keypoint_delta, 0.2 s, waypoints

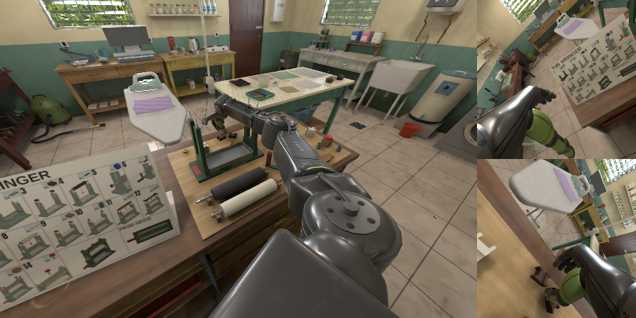R -91 463 743, 24 95 18, -64 1 77, 45, tips 15 16 125, 21 76 125, 4 77 125, -13 77 121, -27 79 109. L -463 183 -94, -1 100 0, 53 1 -85, 96, tips 15 12 123, 21 -106 124, 4 -106 125, -13 -107 122, -28 -104 102. Base. Head -47 42. Camera 527, 0 67 74, 100 0 0

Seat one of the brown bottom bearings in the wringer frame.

R502500499496501505502500498t500502500i500500500m500499500r500500500l500500500 L501500500499500499499499499 B500500500 E500500
